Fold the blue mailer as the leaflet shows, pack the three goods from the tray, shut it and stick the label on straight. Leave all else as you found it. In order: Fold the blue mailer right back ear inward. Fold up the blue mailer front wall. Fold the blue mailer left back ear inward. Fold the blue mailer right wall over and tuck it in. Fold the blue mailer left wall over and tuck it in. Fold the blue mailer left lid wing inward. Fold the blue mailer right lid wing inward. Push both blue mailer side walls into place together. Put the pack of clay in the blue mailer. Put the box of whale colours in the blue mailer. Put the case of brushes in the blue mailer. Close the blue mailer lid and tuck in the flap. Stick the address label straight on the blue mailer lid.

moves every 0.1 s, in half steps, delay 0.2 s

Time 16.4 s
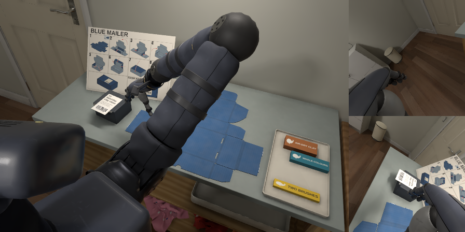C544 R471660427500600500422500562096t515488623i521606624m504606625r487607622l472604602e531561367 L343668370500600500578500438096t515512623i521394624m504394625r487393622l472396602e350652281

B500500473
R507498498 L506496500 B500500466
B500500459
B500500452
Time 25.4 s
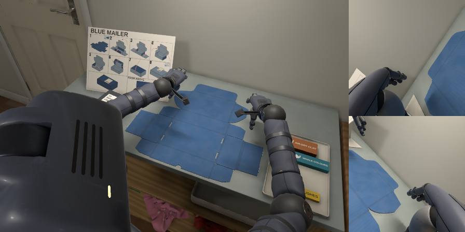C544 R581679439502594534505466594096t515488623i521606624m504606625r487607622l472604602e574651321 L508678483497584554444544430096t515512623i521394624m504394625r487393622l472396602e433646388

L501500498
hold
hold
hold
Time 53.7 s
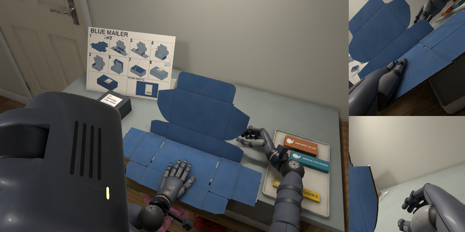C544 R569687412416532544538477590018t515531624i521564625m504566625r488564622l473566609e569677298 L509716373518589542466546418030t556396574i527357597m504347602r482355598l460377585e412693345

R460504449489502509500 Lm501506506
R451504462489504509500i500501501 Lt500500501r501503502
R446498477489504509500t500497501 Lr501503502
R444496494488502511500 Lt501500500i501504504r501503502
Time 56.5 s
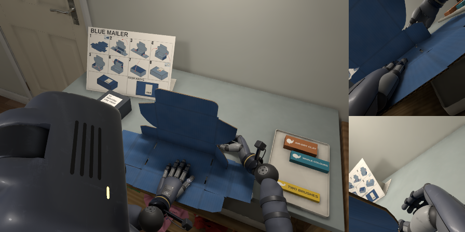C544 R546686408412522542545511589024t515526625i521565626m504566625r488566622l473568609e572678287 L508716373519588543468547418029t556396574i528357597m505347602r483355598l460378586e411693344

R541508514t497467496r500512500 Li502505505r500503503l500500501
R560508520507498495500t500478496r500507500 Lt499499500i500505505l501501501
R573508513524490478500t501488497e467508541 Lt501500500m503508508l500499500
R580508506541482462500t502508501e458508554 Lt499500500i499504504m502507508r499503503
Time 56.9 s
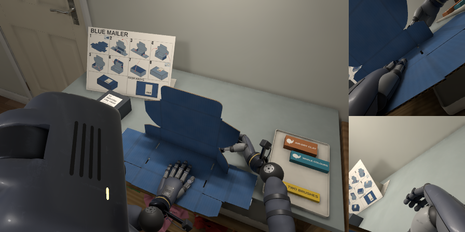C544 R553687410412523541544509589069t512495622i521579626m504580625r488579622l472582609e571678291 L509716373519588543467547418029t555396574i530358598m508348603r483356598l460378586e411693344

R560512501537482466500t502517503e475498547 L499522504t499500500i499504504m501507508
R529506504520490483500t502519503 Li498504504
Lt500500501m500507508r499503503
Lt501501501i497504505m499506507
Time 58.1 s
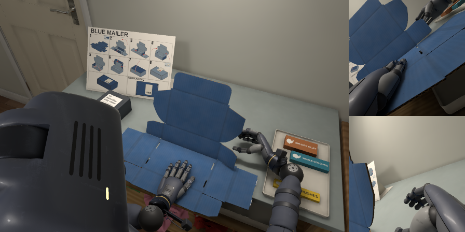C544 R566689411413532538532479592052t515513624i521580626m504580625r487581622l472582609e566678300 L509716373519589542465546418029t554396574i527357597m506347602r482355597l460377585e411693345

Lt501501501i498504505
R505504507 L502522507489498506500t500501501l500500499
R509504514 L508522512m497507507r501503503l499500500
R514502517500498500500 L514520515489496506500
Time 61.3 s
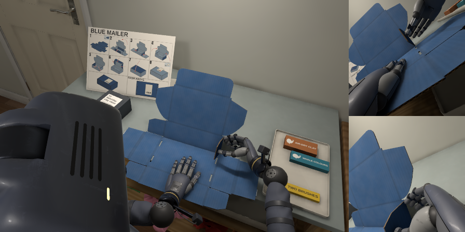C544 R551687404415535540542499591052t515512625i520579625m504580625r487581622l472582609e569682285 L515716377517589543470546417029t553395574i526357597m503347602r482355597l459378586e418693345

R495500506 Li503504504r502505506
R504500511 Lr503506507l501500499
R508500518i503502501 Lr503506507l501500500
R496498526499496504500t500501499 Li504504505m504508508r503506507l500497497
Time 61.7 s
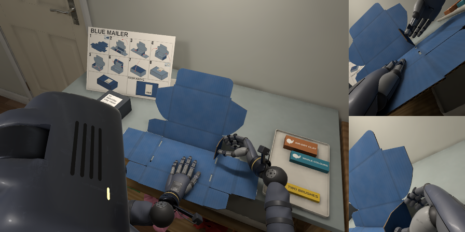C544 R551687404415534540542499591052t516513625i521580625m504580625r487581622l472582609e569682285 L515716377517589543470546417029t553395574i526356596m503346601r482355597l460377584e418693345

R481500525498496509500 Lt498500502l500501501
R483500517499498507500i499499500 L498528499l500501502
R495502506i498498500 Lt498501502m503508509r502505506l500501502
Rt500501500 Li503505505m504509509r502506507l499498499
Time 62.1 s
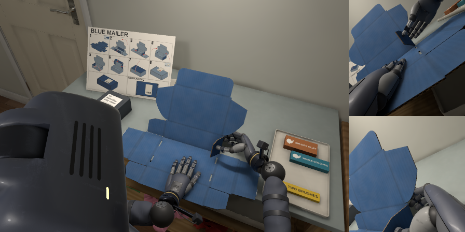C544 R548686408413531537540501592053t515513624i523582626m504580625r487581622l472582609e567681290 L515716377517589543470546416029t554395574i527356596m504346601r482354597l460377584e419693345

Ll500500501
R500504503499500502500t500505500m500496500r500496500l500496500 Lt496500502r502508508
R493504508498500506500t500512501m500488500r500488500l500488500 Lt498500502
R487502512499500510500i500501500m500488500r500488500 Lm503509509l500501501
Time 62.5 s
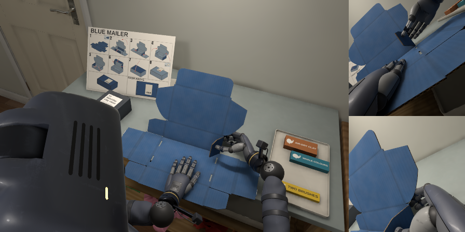C544 R548686408412531538540502592051t515514624i521581626m504580625r488580622l472582609e567681290 L515716377517589543470546416029t552395574i527356597m504347602r483355597l460376584e418693345

R486502517498500511500t500511500m500488500r500487500l500489500 Lt497499501r502506506
R487504518496500510500t501510500m500495500r500494500l500495500 Lt497500501i502504505
R488504516496500507500t501501500r500498500l500498500 Lt498500501m503509510
R490504512496500505500t501505498i500495499m500500499r500504500l500503500 Lt499501501i502505505l500501501
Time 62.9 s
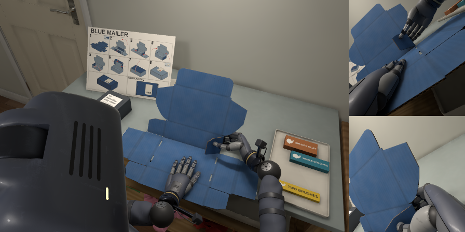C544 R545686411410524537540506592034t514525625i521581626m504566626r487565622l472568609e565682292 L515716377517589543470546417029t552395575i527356597m504347602r483355597l460377585e418693345

R494506510496500505500t501505498i500492499m500497499r500503500l500502500 Lt498500501i502504504r501507507
R494508510t501506498r500500499l500499500 Lt497500501m504509509
R495508509497502500500i500497500l500498500 Li501505505m504508508
R498506506t500504499r500498500
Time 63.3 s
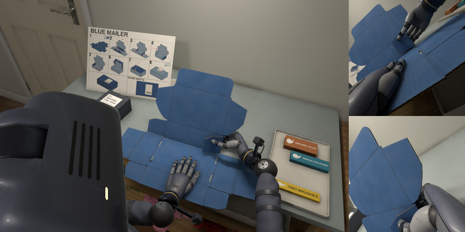C544 R543687412410522536539509592025t515529623i521575625m504564625r487568622l472570609e564682294 L515716377518589543470546417029t551395574i527356597m504346602r482355597l460377585e418693345

R499504504t500503500m500499500 Lt498500501m504509509
R499504504t500503500i500499500 Lt499500501l500501502
R497504503t500503500i500498500m500499500r500499500l500499500
Rt500504500i500497500m500498500r500498500l500498500
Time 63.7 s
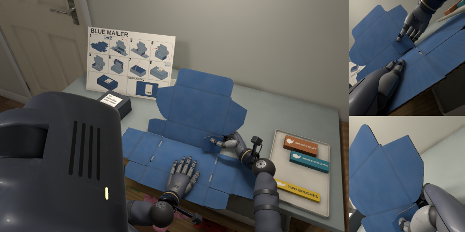C544 R543687413410523537540510591021t515532623i521574625m504562625r487566622l472568609e563682295 L515716377518589543470546417028t550395574i527357597m504347602r482355597l460377585e418693345

Rt500505499i500496500m500498500
Rt500506499i500496500m500497500r500498500l500498500
Rt501507498i500495499m500496499r500498500l500498500 Ll500501500
Rt501508498i500496499m500495499r500498500l500498500 Ll500501501
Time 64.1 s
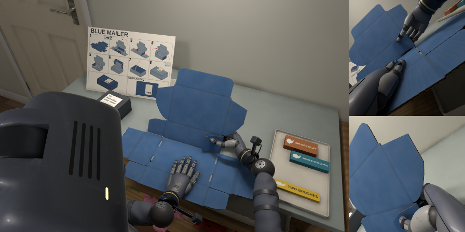C544 R542687413410523537540510591015t515535623i521570625m504561625r488564622l472566609e563682294 L515716377517589543470546417028t550395575i527357597m504347602r482355597l460377585e418693345

Rt501508498i500496499m500495498r500498500l501497500 Ll500500499
Rm500494498r500498500 Ll500501501
R502502501t500506498i500497499m500494498r500498500 Lr502506507
R503502500t499500500i500499500m500496499r500498500l500499500
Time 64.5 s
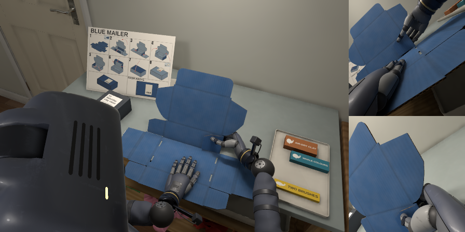C544 R542687413410523537540510591006t515541622i521566624m504558624r488562622l473563609e563682294 L515716377517589543470546417028t550395575i527357597m504347602r482355597l460377585e418693345

Rt499498501i500501501l500499500
Rt499497501i500503501r500499500 Ll501501501
Rt500496501i500503501m501497499r500499500l500499500
Rt500498501r500499500l500499500
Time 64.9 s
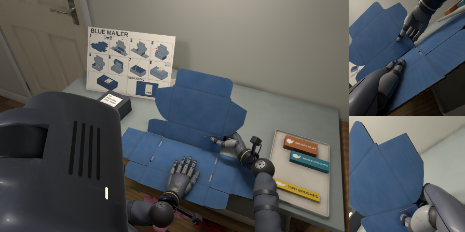C544 R542687413410523537540510591008t515539623i521566625m504558625r488560622l473562609e563682294 L515716377517589543470546417028t550395574i527357597m504347602r482355597l460377585e418693345

Lt498500500
Rm500498500 Li501504505l500502502
Rt500499500i500501500m500499500
R503502500 Lt499500501m504509508
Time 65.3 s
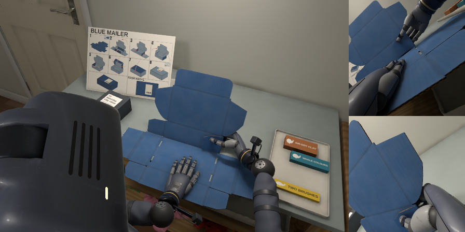C544 R542687413410523537540510591011t515536624i521568625m505557625r488559622l473561609e563682294 L515716377517589543470546417028t549394574i527356597m504347602r483355597l460377585e418693345

R505500497t500500499i500499500m500500499 Li501504504r501506506l500502503
R505498494t500499500i500501500m500501499r500502500l500502500 L500528497488502508500i501503503
R509496492501500498500t500498500i500503500m500502499r500503500l500503500 Lm505510509l500502502
R512496492504500498500t500497500i500505500m500502499r500505500l500505500 Li501505505m505510510l500502502
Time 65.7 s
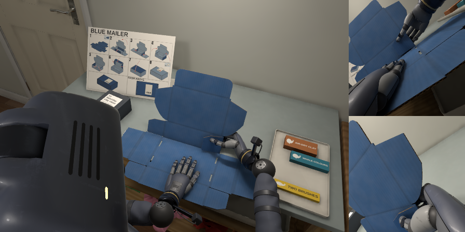C544 R542687412410523537540510591014t515535623i521568625m504560625r488559622l473561609e564682293 L515716377517589543470546417028t550394574i527356597m504347601r482355597l460377585e419693345

R512498492505498497500t500490500i500508500m500510499r500510500l500510500 L498528499r501507507
R512502489504498493500t500479500i500515500m500520499r500513500l501515500 Ll500501502
R516502488504500490500t500476500i500512500m500521499r500517500l500515500
R518502489502500489500t500484500i500506500m500511500r500512500l500511500 Lm504510510
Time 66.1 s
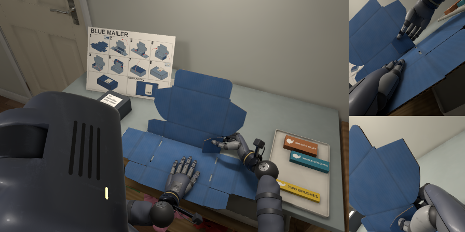C544 R545686409410525537539506592034t515525624i521578625m504570625r488569622l473572610e565682291 L515716377517589543470546417028t550394574i527357597m504347602r482355597l460377585e419693345

R522504490501500487500t500496500i500498500m500502501 Ll501504504
R528504490502500486500t500503500i500496500
R533504489503500481500
R545504488501498480500m500499500 Li500504505m504510510l500501500
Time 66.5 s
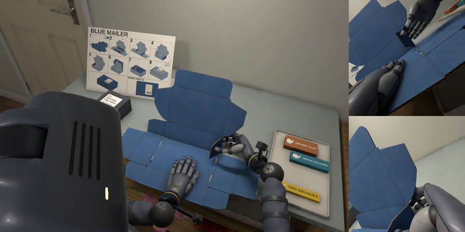C544 R549686406413533538540500592056t515511624i521582625m504582625r487581622l473583610e568681288 L515716377517589543470546417028t550394574i527357597m504347602r482355597l460378586e419693345

R554500486502498483500
R547500488502498489500
R524502494 Lm504510510l500502502
Li501504504
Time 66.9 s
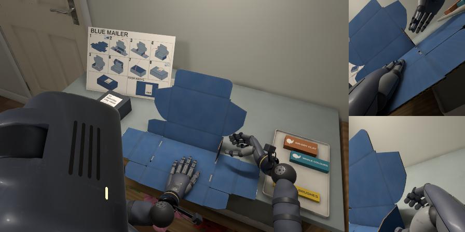C544 R559686403418543537539493592053t515513624i521581625m504581625r487581622l473583610e572679286 L515716377517589543470546417028t550394574i527356597m504347602r482355597l460378585e419693345

Lm504509510
hold
R499492483502492494500t500492500i500508500m500508500r500509500l500506500 L500528497488504508500r502506507
R495476448509480487500t500483500i500517500m500517500r500517500l500512497 L500528494488508508500m504509509
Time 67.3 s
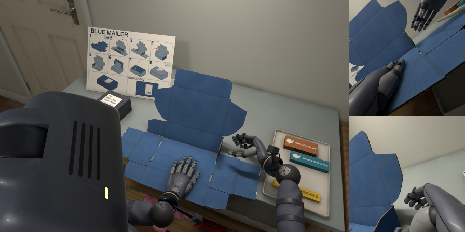C544 R559686402418543537538493592053t515513624i521581625m504581625r487581622l473583610e572679285 L515716377517589543470546417028t550394574i527356597m504346602r482355597l460378585e419693345

R493462420516474482500t500476499i500523499m500524500r500524500l500516495 L500528494488510508500i501505505m505508509
R492458411518470479500i500517499l500512495 L501528493488512508500
R487462423518466476500l500509496e525482453 L502528491
R479468445518462470500l499507496 L504528493489510506500m506510510
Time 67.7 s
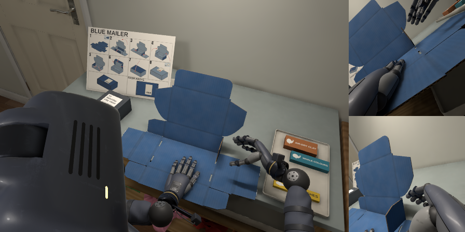C544 R558679387418551528520480596096t515490624i521604625m504603626r487604622l473597606e576677275 L515716377518589542467546417028t549394574i526356596m503346602r481355597l460378585e417693345

R470478474515460465500m500501500 L499518492
R461490506513460461500 L488500492492508506500m506509509e485494514
R455498527511460457500 L481482491493506505500r503506506l500501502e481492516
R451498535511460457500 L476466495496504505500t505501500i499504504m503508507r502505505l500499500
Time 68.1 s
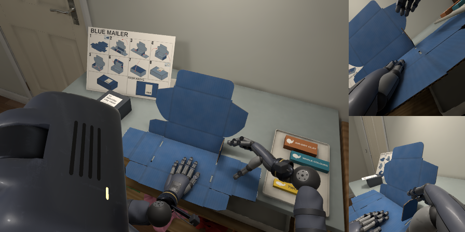C544 R552675380428568513486468594096t515488623i521605624m504606625r487606622l473601604e581673276 L514715376519589542465546418027t549394575i528358598m506348604r483357599l460379586e416692346

R449498535511460457500 L470454495502502501500t506501500i499499499m501505503r500502502l500498498
R450498533510460455500 L464446493505500497500t506501499i499496496m498497497r498496496
R450500533510462455500 L454448489510500495500m496492492r498494494
R450500533511462457500 L442452487517500493500i500497497r498495494e445490505
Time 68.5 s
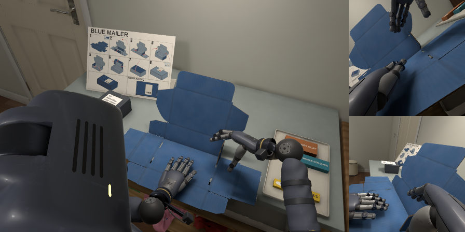C544 R542675386452588500449472581096t515488623i521605624m504606625r487606622l473601604e581667294 L508706374519588543464547419024t554396575i527360600m509355610r484360603l460378586e411691348

R448504532511462457500 L434454485519500493500t502501500m497495495
R450504531510462458500 L432454484519500490500
R456518526509468463500 L432456484519500490500t500500501
R465542520508474470500 L432456484521500491500
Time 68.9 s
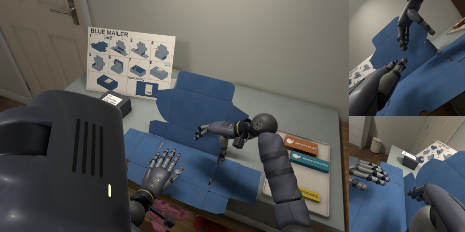C544 R532676393483598498421488561096t515488623i521605624m504606625r487606622l473601604e577660310 L495695372524581554467559426030t557396574i527357597m505347602r483355597l460377585e398689348

R475566513507482480500 L448466487515500495500
R489580506 L477484493508500497500
R499580502501498498500 L496498499
R503566500 L502502501
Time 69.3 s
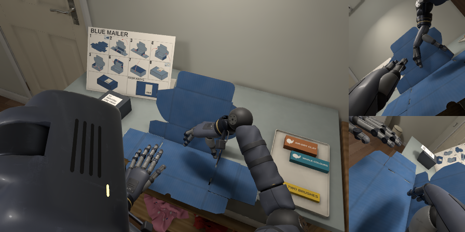C544 R527689397499600501413499549096t515488623i521605624m504606625r487606622l473601604e572662315 L484688369529573562470568433030t556396575i527357597m504346602r482355597l460377585e387686346

R501548498
R498534499
R501526498
R501524498
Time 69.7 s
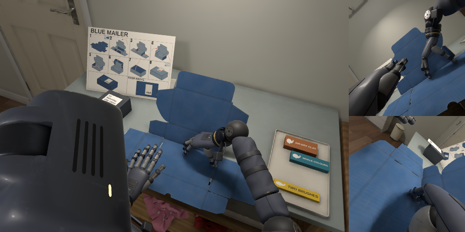C544 R527698397498600502413497549096t515487623i521605624m504605625r487606622l473601604e570665312 L484688369528573562470569434030t556396575i527357597m504346602r482355597l460377585e387686346

hold
Rm499502501
hold
Rt500502501
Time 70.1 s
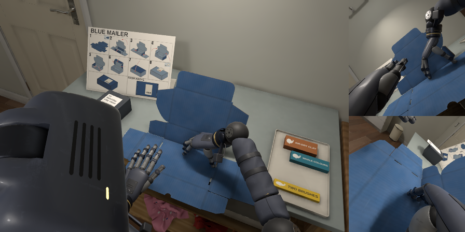C544 R527698397498600503413497549096t515487623i521605624m504605625r487606622l473601604e570666312 L484688369528573563470569434030t556396575i527357597m504346602r482355597l460377585e387686346

Rm499503501
Rt501503501 L502502507
hold
Rm499504501
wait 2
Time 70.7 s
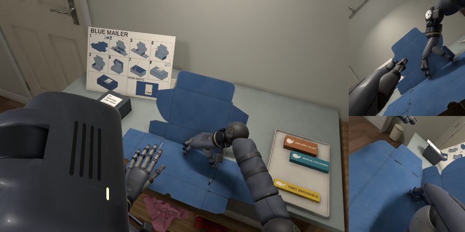C544 R527698397498600503413497548096t515487623i521605624m504605625r487606622l473601604e570666312 L484688369528573562470569434030t556396575i527357597m504346602r482355597l460377585e387686346

Rt501503501
Lt508506503i499504505m500502502
Rm499504500 Lt522529518i497512512m500509509r501505505l500501501
Rm499505500 Lt516559537i495526522m500524518r502515513l502502504
Lt485584546i495527520m500537520r504525519l506509510
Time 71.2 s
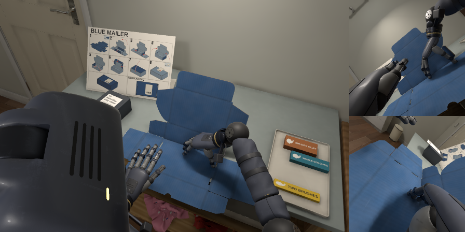C544 R527698397498600503413496548096t515487623i521605624m504606625r487606622l473601604e570666312 L484688369528573563470569434033t564403579i526361602m504349605r483356598l460377585e387686346

Rm498505500 Lt446588534i497525515m500535514r504527518l510517516
Rt501503501 Lt448561515m500523506r503522512l509513512
Lt463530501i500508503m500511501r501515506l505507506
Lt485514497i500503501l502504503
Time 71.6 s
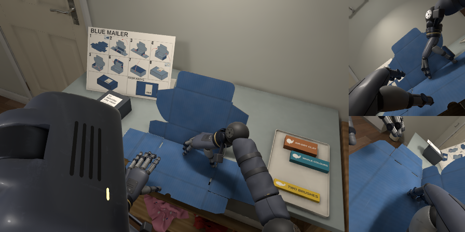C544 R528698397498600503413497548096t515487623i521605624m504606625r487606622l473601604e570666312 L484688369528573563470569434094t532498626i521391623m504389625r487386620l469391599e387686346

L500506506t492507498e501498508
L500528506507498498500e494498500
L501552508514496493500e491500489
Rm498505500 L509552523515498492500l501500500e497500497
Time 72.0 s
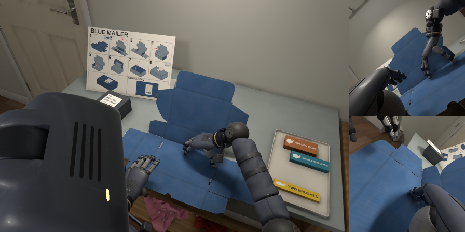C544 R528698397498600503413497548096t515487623i521605624m504606625r487606622l473601604e570666312 L484690370528571564471570435096t516512623i521394624m504394625r487393622l471395602e386685347

Rt501504501 L519538543512500495500
Rm499503501 L520522544
Rm500502501 L515510534
Rm500501501 L507488517
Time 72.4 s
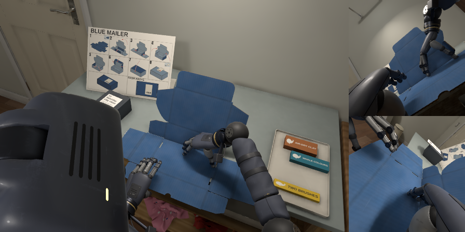C544 R527699397498600503413497548096t515487623i521605624m503609625r487606622l472601604e570666312 L487698376530564571474577441096t516512623i521394624m504394625r487393622l472395602e387685348

L500466506
Rt501504501m500500501 L502444507496500502500t500497501
Rm500499500 L505428512493500502500t500496501e514492523
L512426526489500504500e525490535
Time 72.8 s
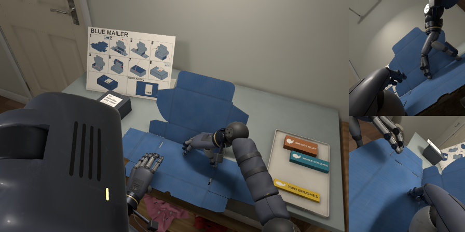C544 R528698397498600503413497549096t515487623i521605624m503609625r487606622l472601604e570666312 L488692378530565570474576440096t515515622i521394624m504394625r487393622l472395602e388685349

Rt501505501m501498500 L517434541488500505500t500494502e533490539
Rt501506501m503498501 L524446552488500505500t501492503e537488540
L528460559488500505500e537484543
Rt501506502m503496502 L529478565488500505500t501491503e533482539
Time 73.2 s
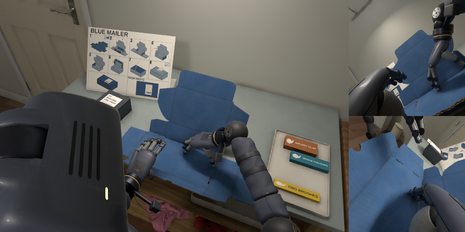C544 R527698397499600503413498549096t516487622i521605624m502609624r487606622l472601604e570665313 L491679385528571564471570434096t515516622i521394624m504394625r487393622l472395602e394683357

Rt500505501m503495502 L527494566490500505500t501491503e525484532
Rt500504501m503494502 L526508562493500502500t501489503e517488523
Rm504494502 L522520557496500502500e512490516
Rm504493502 L521532550495498503500t500488503e509494511
